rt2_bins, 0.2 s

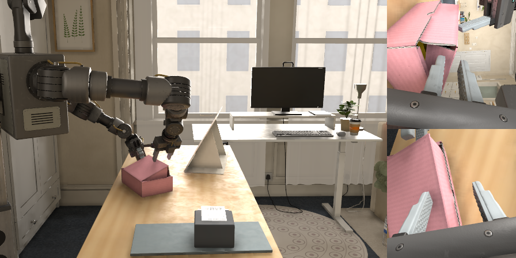R 567 -73 122, 6 57 -82, 99 -11 0, 59. L 538 45 102, -30 -95 -8, -33 2 95, 20. Base. Camera -328 -1518 603, 58 79 -20, 80 -59 0

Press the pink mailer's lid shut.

0 128 128 125 128 128 128 117 133 153 135 128 131 131 208 128 128 128
